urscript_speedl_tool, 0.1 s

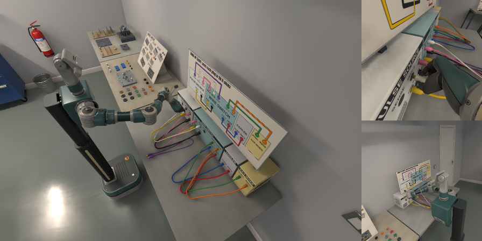R 27 1007 988, 47 84 26, 48 0 -88, 6, tips 16 32 124, 15 61 125, 7 46 62, -10 44 55, -22 42 51. Base. Camera 1979, 0 76 65, 100 -1 0

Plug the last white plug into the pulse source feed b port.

speedl(in_tool([0.026, -0.004, 0.006, -0.14, -0.19, 0.11]), a=5)
rq_move(255)
set_thumb([0.000, 0.000, 0.000])
set_index([0.000, 0.000, 0.000])
set_middle([0.000, 0.000, 0.000])
set_ring([0.000, 0.000, 0.000])
set_little([0.000, 0.000, 0.000])
set_base([0.000, 0.000, 0.00])
